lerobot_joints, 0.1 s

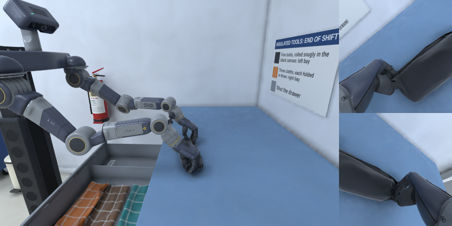R joints -5 53 -4 43 1 -59 10, 718 -122 838, 0 6 -100, 100 0 0, 0, tips 15 38 125, 22 50 126, 5 49 125, -13 47 122, -28 49 110. L joints 7 59 -42 41 25 -56 23, 721 113 837, 0 -7 -100, -100 1 0, 0, tips 16 -42 122, 21 -57 125, 4 -50 125, -12 -50 121, -27 -52 109. Torso joints 567. Base. Camera 717 -776 1282, -11 95 -30, 99 10 -4
{"right_j1.pos": -5.2, "right_j2.pos": 53.2, "right_j3.pos": -3.7, "right_j4.pos": 43.3, "right_j5.pos": 0.8, "right_j6.pos": -59.0, "right_j7.pos": 9.8, "right_grip.pos": 0, "right_thumb_x.pos": 14.5, "right_thumb_y.pos": 38.2, "right_thumb_z.pos": 125.1, "right_index_x.pos": 22.0, "right_index_y.pos": 50.3, "right_index_z.pos": 125.6, "right_middle_x.pos": 5.0, "right_middle_y.pos": 48.5, "right_middle_z.pos": 125.5, "right_ring_x.pos": -12.8, "right_ring_y.pos": 46.9, "right_ring_z.pos": 121.7, "right_little_x.pos": -27.7, "right_little_y.pos": 49.3, "right_little_z.pos": 109.6, "left_j1.pos": 6.7, "left_j2.pos": 58.8, "left_j3.pos": -41.6, "left_j4.pos": 41.1, "left_j5.pos": 24.6, "left_j6.pos": -55.5, "left_j7.pos": 23.2, "left_grip.pos": 0, "left_thumb_x.pos": 16.3, "left_thumb_y.pos": -42.3, "left_thumb_z.pos": 121.8, "left_index_x.pos": 20.6, "left_index_y.pos": -57.0, "left_index_z.pos": 124.5, "left_middle_x.pos": 4.2, "left_middle_y.pos": -49.9, "left_middle_z.pos": 125.2, "left_ring_x.pos": -12.2, "left_ring_y.pos": -49.9, "left_ring_z.pos": 121.2, "left_little_x.pos": -27.2, "left_little_y.pos": -52.0, "left_little_z.pos": 109.5, "t1.pos": 567.2, "forward.pos": 0.0, "left.pos": 0.0, "turn_left.pos": 0.0}

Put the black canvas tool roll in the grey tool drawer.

{"right_j1.pos": -5.2, "right_j2.pos": 53.3, "right_j3.pos": -3.7, "right_j4.pos": 43.9, "right_j5.pos": 0.8, "right_j6.pos": -59.6, "right_j7.pos": 9.7, "right_grip.pos": 0, "right_thumb_x.pos": 19.3, "right_thumb_y.pos": 72.6, "right_thumb_z.pos": 108.5, "right_index_x.pos": 18.5, "right_index_y.pos": 30.0, "right_index_z.pos": 116.4, "right_middle_x.pos": 4.8, "right_middle_y.pos": 39.9, "right_middle_z.pos": 120.2, "right_ring_x.pos": -12.7, "right_ring_y.pos": 46.8, "right_ring_z.pos": 121.7, "right_little_x.pos": -27.8, "right_little_y.pos": 49.3, "right_little_z.pos": 109.6, "left_j1.pos": 6.9, "left_j2.pos": 59.0, "left_j3.pos": -41.5, "left_j4.pos": 41.8, "left_j5.pos": 24.5, "left_j6.pos": -56.3, "left_j7.pos": 23.3, "left_grip.pos": 0, "left_thumb_x.pos": 18.1, "left_thumb_y.pos": -63.7, "left_thumb_z.pos": 111.2, "left_index_x.pos": 19.8, "left_index_y.pos": -42.8, "left_index_z.pos": 118.4, "left_middle_x.pos": 5.2, "left_middle_y.pos": -39.9, "left_middle_z.pos": 120.2, "left_ring_x.pos": -12.2, "left_ring_y.pos": -48.5, "left_ring_z.pos": 121.3, "left_little_x.pos": -27.2, "left_little_y.pos": -50.2, "left_little_z.pos": 109.5, "t1.pos": 567.3, "forward.pos": 0.1, "left.pos": 0.0, "turn_left.pos": 0.0}
